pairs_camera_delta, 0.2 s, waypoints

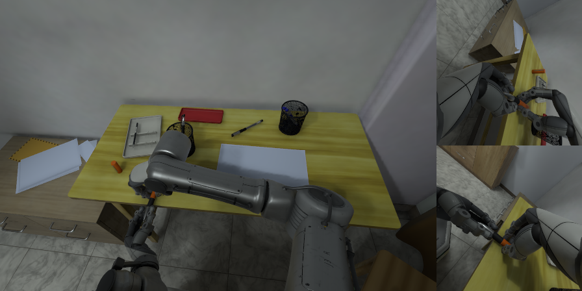R -207 149 680, 5 62 78, -100 -1 8, 9, tips 16 33 134, 25 59 135, 6 58 134, -11 55 131. L -211 196 652, 17 -78 61, 72 -32 -61, 26, tips 15 -30 134, 26 -71 135, 7 -71 135, -11 -44 71. Base. Camera 627, -6 -62 -78

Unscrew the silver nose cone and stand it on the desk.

R: position x=+1 y=+3 z=+3 rotation rx=-0.2 ry=+0.0 rz=+0.1 grip=-9 thumb thumb_x=-4 thumb_y=+44 thumb_z=-21 index index_x=-5 index_y=-24 index_z=-13 middle middle_x=-1 middle_y=-12 middle_z=-7 ring ring_x=+0 ring_y=-7 ring_z=-3 | L: position x=+1 y=+0 z=+1 rotation rx=+4.1 ry=-18.9 rz=+14.9 grip=+1 thumb thumb_x=+0 thumb_y=+0 thumb_z=+0 index index_x=+0 index_y=+0 index_z=+0 ring ring_x=+0 ring_y=+0 ring_z=+0 | base forward=+0 left=+0 turn_left=+0.0
